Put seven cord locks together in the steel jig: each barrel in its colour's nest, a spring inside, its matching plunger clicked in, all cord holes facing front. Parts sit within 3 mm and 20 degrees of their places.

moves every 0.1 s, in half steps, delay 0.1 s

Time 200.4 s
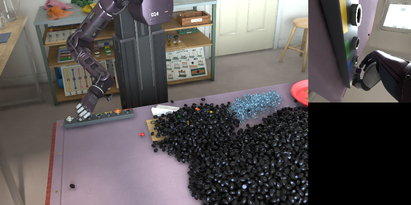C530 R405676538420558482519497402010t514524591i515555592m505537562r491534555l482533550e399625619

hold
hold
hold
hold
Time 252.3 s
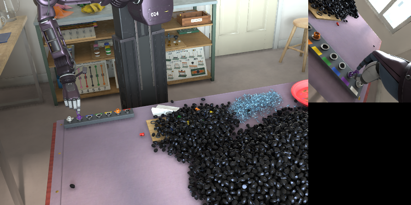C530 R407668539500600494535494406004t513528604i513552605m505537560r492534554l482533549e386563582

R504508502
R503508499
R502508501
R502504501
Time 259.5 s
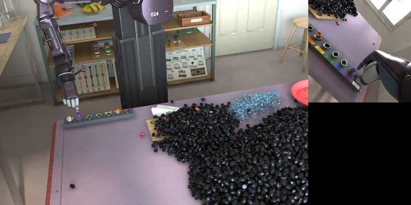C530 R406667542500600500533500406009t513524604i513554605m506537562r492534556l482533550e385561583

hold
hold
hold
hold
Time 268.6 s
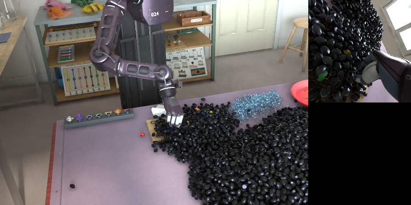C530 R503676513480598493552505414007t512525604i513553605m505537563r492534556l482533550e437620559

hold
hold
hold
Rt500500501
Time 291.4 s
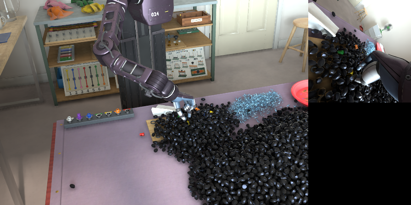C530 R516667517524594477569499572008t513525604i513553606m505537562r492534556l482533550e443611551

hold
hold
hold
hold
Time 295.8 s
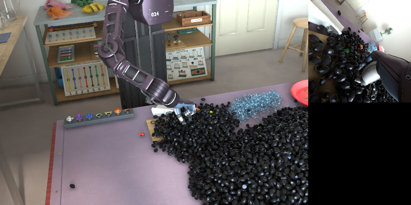C530 R517674517527594480565497576008t513525604i513554606m505537562r492534556l482533550e448614552

hold
Ri500500499
hold
hold
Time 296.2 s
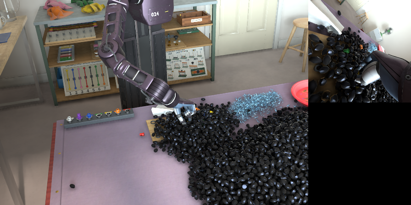C530 R517674517527594480565497576008t513525604i513553605m505537562r492534556l482533550e448614552

hold
hold
hold
hold
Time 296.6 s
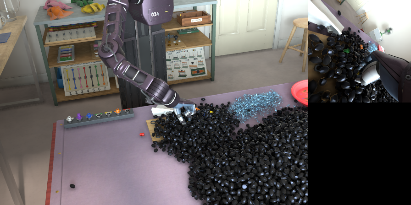C530 R517674517527594480565497576008t513525604i513553605m505537562r492534556l482533550e448614552

hold
hold
Ri500500501
hold
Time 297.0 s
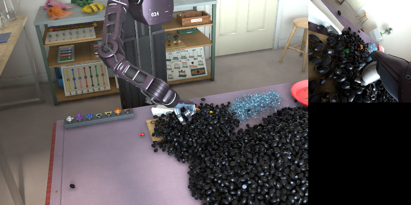C530 R517674517527594480565497576008t513525604i513553605m505537562r492534556l482533550e448614552

hold
hold
hold
hold
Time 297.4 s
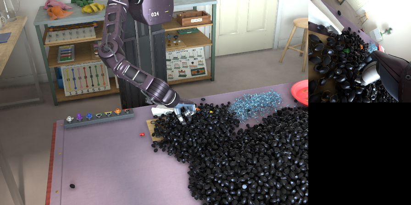C530 R517674517527594480565497576008t513525604i513553606m505537562r492534556l482533550e448614552

hold
hold
Ri500500499
hold
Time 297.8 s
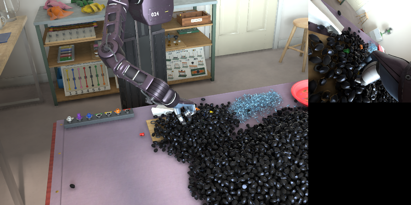C530 R517674517527594480565497576008t513525604i513553606m505537562r492534556l482533550e448614552

hold
hold
R500502500t500504500i500497500
hold
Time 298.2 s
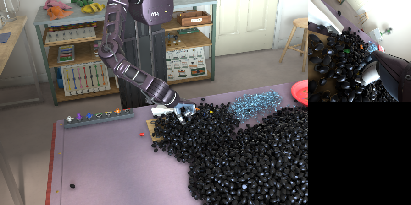C530 R516674517527594480565497576007t513526604i513552605m505537562r492534556l482533550e448614552

Rt500504500
R501498503t500502500i500499500
Rt500502499i500498499m500500499r500500499l500500499
Rt500503499m500500498r500500498l500500498
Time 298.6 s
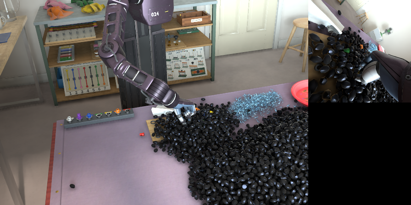C530 R516674517527594480565497576005t513527605i513552605m505537562r492534556l482533550e448614552

hold
Ri500498500
Rm500500499
hold
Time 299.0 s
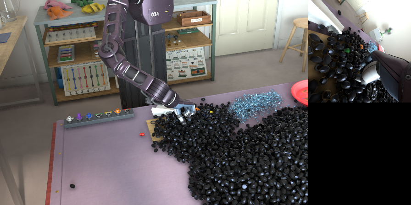C530 R516674517527594480565497576004t513528604i513552605m506537560r492534554l482533548e448614552

hold
R501498503
R501494503
R499490502
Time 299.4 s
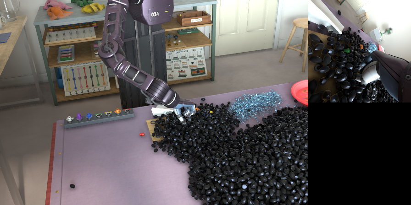C530 R516674517527594480565497576004t513528604i513552605m506537560r492534554l482533548e448614552

R499486502
R498482504
R498476506e485486494
R496472505e483484493
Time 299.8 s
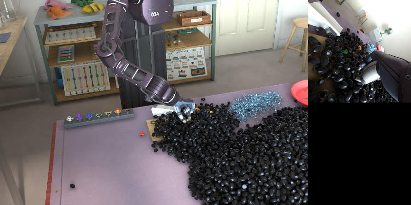C530 R516670518527594480565497576004t512528604i513552605m506537560r492534554l482533548e445612551

R497470503e483486493
R498478504
hold
hold
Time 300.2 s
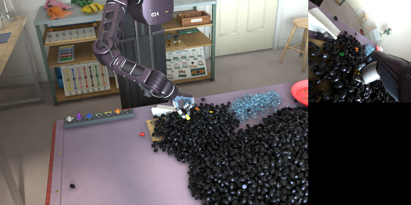C530 R516666518527594480565497576004t512528604i513552605m506537560r492534554l482533548e443611550

hold
hold
hold
hold
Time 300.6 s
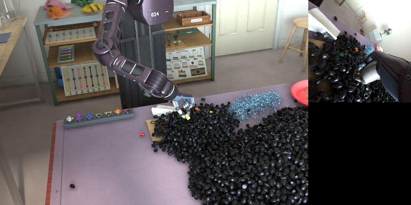C530 R516666518527594480565497576004t512528604i513552605m506537560r492534554l482533548e443611550

hold
hold
hold
hold
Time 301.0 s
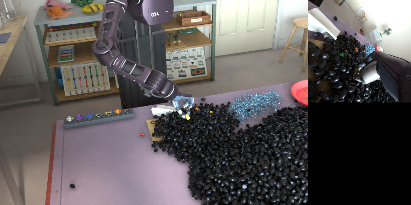C530 R516666518527594480565497576004t512528604i513552605m506537560r492534554l482533548e443611550

hold
hold
hold
hold
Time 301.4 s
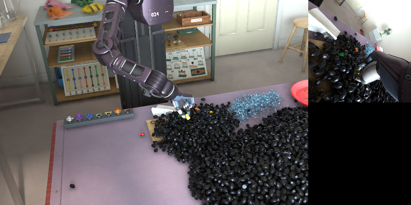C530 R516666518527594480565497576004t512528604i513552605m506537560r492534554l482533548e443611550

hold
hold
hold
hold
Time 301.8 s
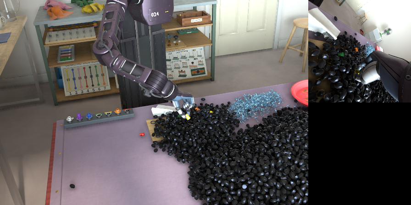C530 R516666518527594480565497576004t512528604i513552605m506537560r492534554l482533548e443611550

hold
hold
hold
hold
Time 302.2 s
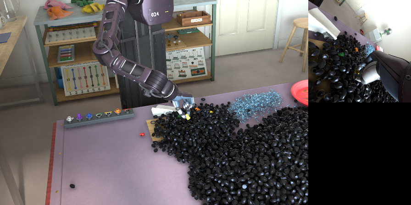C530 R516666518527594480565497576004t512528604i513552605m506537560r492534554l482533548e443611550

hold
hold
hold
R484494506506512501500
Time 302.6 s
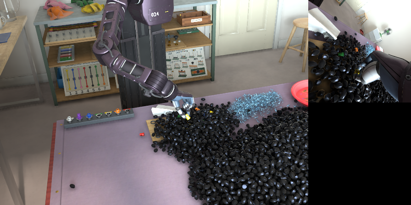C530 R515666518527594481565497576004t512528604i513552605m506537560r492534554l482533548e443611550

R467490512512524498500
R454492517514532497500
R450496520516534498500
R450498520518534499500
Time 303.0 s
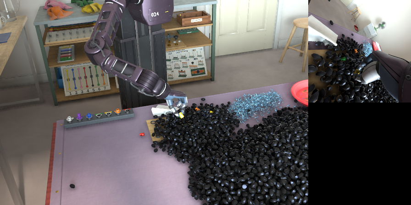C530 R507665521524596484579490561004t512528604i513552605m506537560r492534554l482533548e431610553

R449498517518536499500
R449498517516536498500
R449498517516536498500
R451500518516534498500
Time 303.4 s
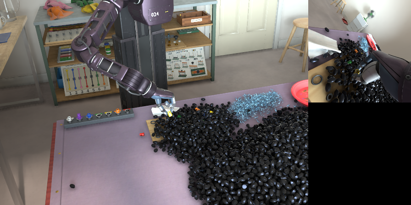C530 R497665524522597490591483538004t512528604i513552605m506537560r492534554l482533548e418608558

R449500517518534499500
R449500517518534499500
R448500519518536499500
R448498519516536498500
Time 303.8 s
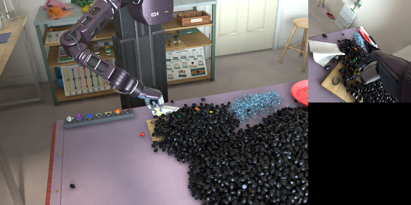C530 R486665528521598497597479512004t512528604i513552605m506537560r492534554l482533548e407603564

R451498518516536498500
R452500516516534498500
R452500516518534499500
R449500517518534499500
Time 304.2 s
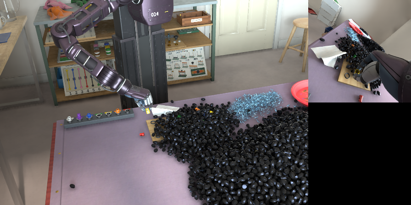C530 R476665532522597503596478485004t512528604i513552605m506537560r492534554l482533548e399595568

R448500519518536499500
R449500517516536498500
R452500516516534498500
R461500514513528499500
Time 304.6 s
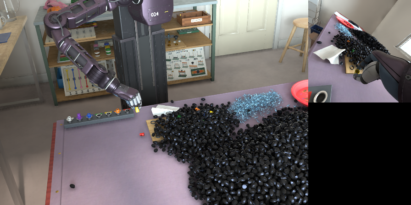C530 R465665535525596508589480459004t512528604i513552605m506537560r492534554l482533548e393586572

R471500512509520499500
R479500508507516499500
R479500508509516499500
R479500508509516499500
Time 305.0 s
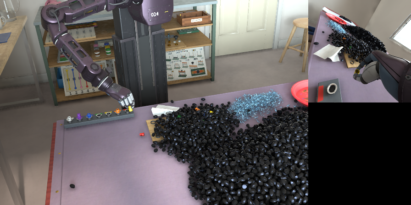C530 R460665537527596511582483446004t512528604i513552605m506537560r492534554l482533548e391581573

R476502511509516499500
R476502511509518499500
R474500511509518499500e478504536
R469498511511522500500e473516554
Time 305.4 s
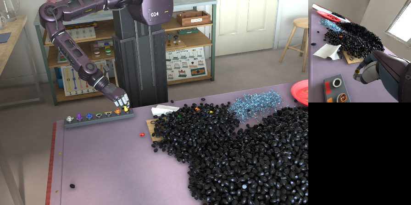C530 R455665539529595514575486436004t512528604i513552605m506537560r492534554l482533548e388581578

R460498513513528499500e469530574
R452500516513532499500e470536587
R449502517515534500500e474538591
R449504517518536499500e481534585
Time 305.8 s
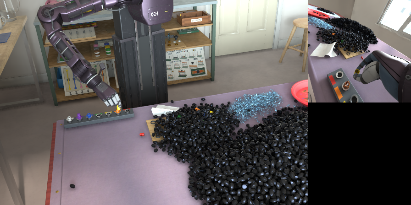C530 R445665542533593516560492420004t512528604i513552605m506537560r492534554l482533548e382587594

R449506517518536499500e489532578
R456512516515532500500e495528563
R471520512511524500500e501528544
R487520505506514501500e505526524
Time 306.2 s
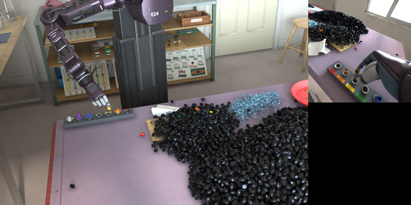C530 R436667546538591518541501409004t512528604i513552605m506537560r492534554l482533548e381593607

R497512501
R502504501502502501500
hold
hold
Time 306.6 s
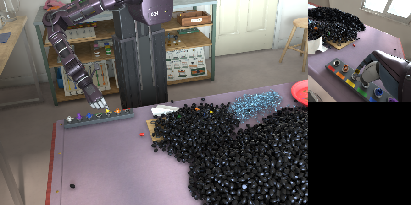C530 R436669546538591518538502408004t512528604i513552605m506537560r492534554l482533548e382594608

hold
R503504499499508502500e502512510
R504510500498514504500e506524522
R504514500e508530521
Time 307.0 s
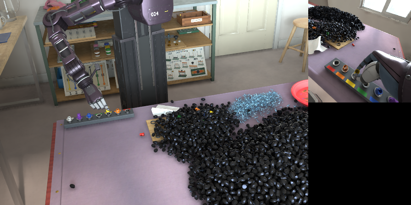C530 R436670546538591516534503406004t512528604i513552605m506537560r492534554l482533548e382597610

R504512500e509528515
R502510501500502500500e507520509
R502508501e506518511
R503506499e507518509
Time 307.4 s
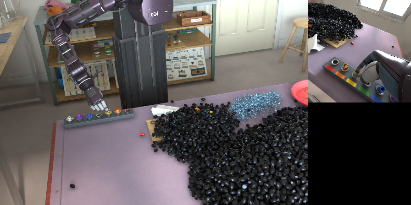C530 R436672546538591515532502405004t512528604i513552605m506537560r492534554l482533548e384601613

R503506499e509520510
R502506501e509518510
R502508501e509518510
hold
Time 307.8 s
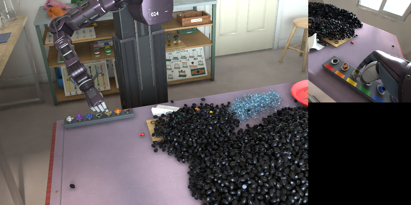C530 R436674546538591515532502405004t512528604i513552605m506537560r492534554l482533548e385605615

Rt500501500r500500499
Ri500499500r500500499
Rt500499500i500501500r500500501
Rt500498500i500503500r500500501
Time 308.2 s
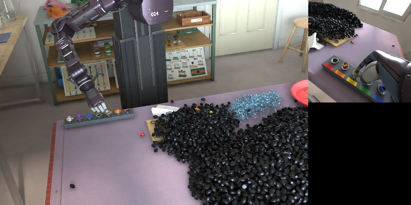C530 R436674546538591515532502405005t512527604i513552606m506537560r492534553l482533548e386606615

hold
hold
Rt500499500m500500501l500500501
Rr500500501
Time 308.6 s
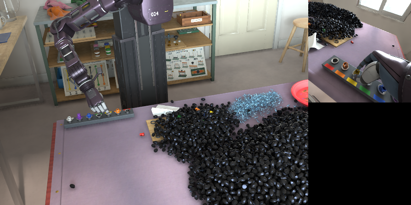C530 R436674546538591515532502405008t512525604i513554605m506537560r492534554l482533549e386606615

Rm500500502
Rl500500501
hold
hold
Rt501499500
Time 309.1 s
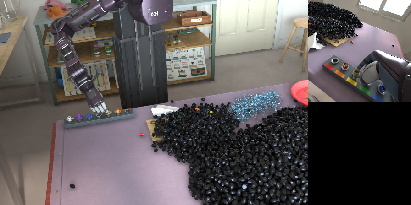C530 R436674546538591515532502405008t512525604i513555605m506537562r492534555l482533550e386606615

hold
R505500498
hold
R503500499
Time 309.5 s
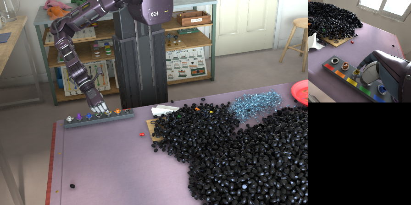C530 R436674545538591515532502405009t513524604i513555605m506537562r492534555l482533550e386606615

hold
hold
hold
hold
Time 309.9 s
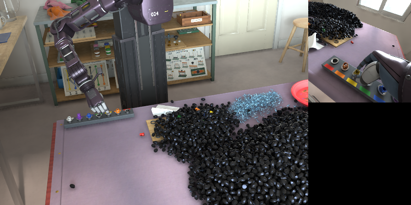C530 R436674545538591515532502405009t513524604i513555605m506537562r492534555l482533550e386606615

hold
hold
hold
hold
hold
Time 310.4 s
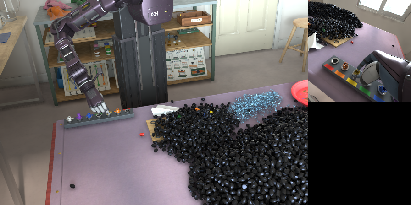C530 R436674545538591515532502405009t513524604i513555605m506537562r492534555l482533550e386606615

hold
hold
hold
hold
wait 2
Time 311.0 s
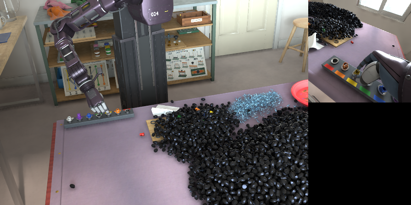C530 R436674545538591515532502405009t513524604i513555605m506537562r492534555l482533550e386606615

hold
hold
hold
hold
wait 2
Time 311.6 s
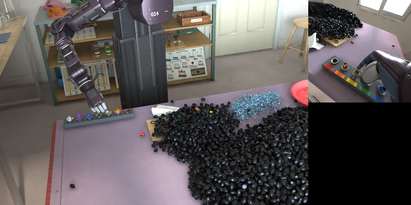C530 R436674545538591515532502405009t513524604i513555605m506537562r492534555l482533550e386606615

hold
hold
hold
hold
hold
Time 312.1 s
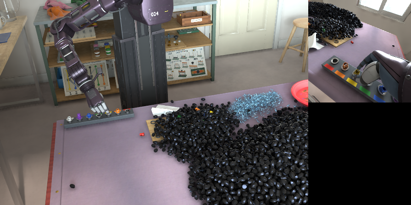C530 R436674545538591515532502405009t513524604i513555605m506537562r492534555l482533550e386606615

hold
hold
hold
hold
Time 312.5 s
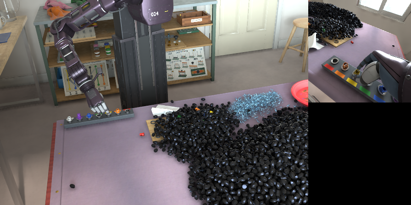C530 R436674545538591515532502405009t513524604i513555605m506537562r492534555l482533550e386606615

hold
hold
hold
hold
hold
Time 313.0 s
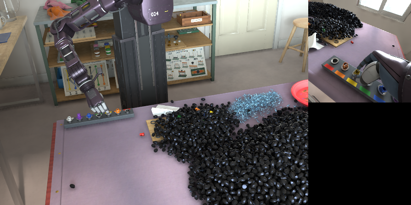C530 R436674545538591515532502405009t513524604i513555605m506537562r492534555l482533550e386606615

hold
hold
hold
hold
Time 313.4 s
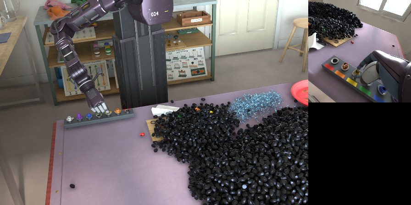C530 R436674545538591515532502405009t513524604i513555605m506537562r492534555l482533550e386606615

hold
hold
hold
hold
hold
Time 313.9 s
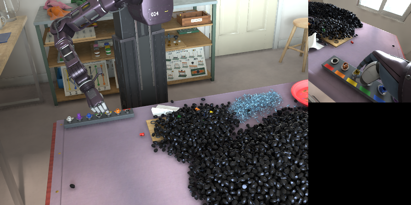C530 R436674545538591515532502405009t513524604i513555605m506537562r492534555l482533550e386606615

hold
hold
hold
hold
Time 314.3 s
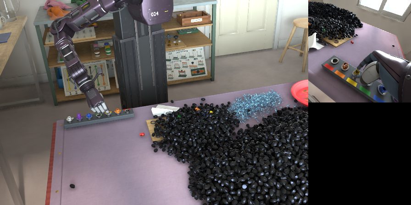C530 R436674545538591515532502405009t513524604i513555605m506537562r492534555l482533550e386606615

hold
hold
hold
hold
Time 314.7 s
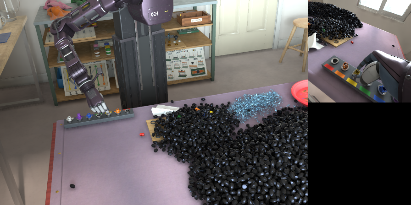C530 R436674545538591515532502405009t513524604i513555605m506537562r492534555l482533550e386606615

R503492499e502504505
R504484502e502506512
R504476502e501504513
R504472502500498500500t500501500i500498500e501502513
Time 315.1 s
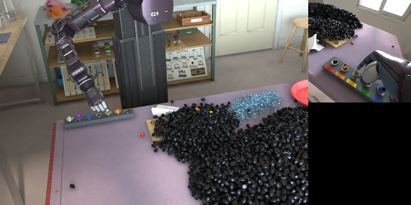C530 R436671545538591515532502405009t513524604i513555605m506537562r492534555l482533550e386606617

R513466499496490500500i500499500e505506509
R527462498494482499500e506510502
R545472497490472498500e504510484
R557484498487466499500e504510469
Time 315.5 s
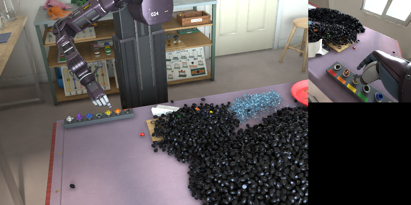C530 R441665545537592515542498409008t513525604i513554606m506537562r492534555l482533550e387608617

R564492497487462499500
R564496497487462499500
R564498497487462499500
R564498497487464499500
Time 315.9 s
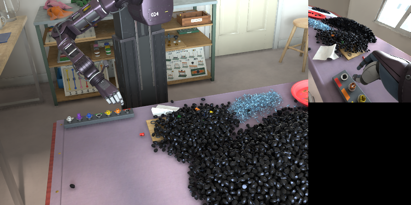C530 R453664545533593516565490424008t513525604i513554606m506537562r492534555l482533550e388610608

R564498497487462499500
R564500499486462496500
R564500499486462496500
R564498499487464499500
